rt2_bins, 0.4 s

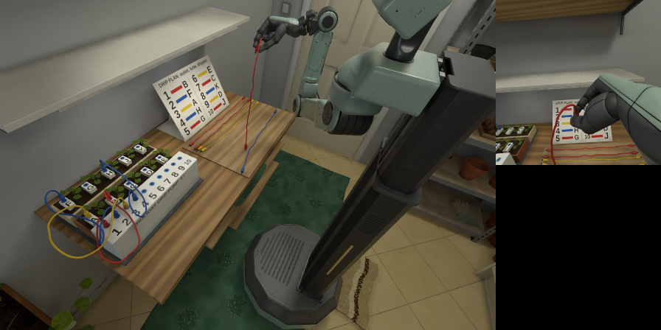R 486 -235 1266, 41 59 -70, 91 -32 27, 0, tips 20 43 149, 21 70 150, 9 54 75, -14 51 68. Base. Camera 88 675 1613, 27 -64 -72, -88 -47 9

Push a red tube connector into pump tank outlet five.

0 128 128 155 128 128 128 255 128 128 128 128 128 128 128 128 128 128 128 128 128 128 128
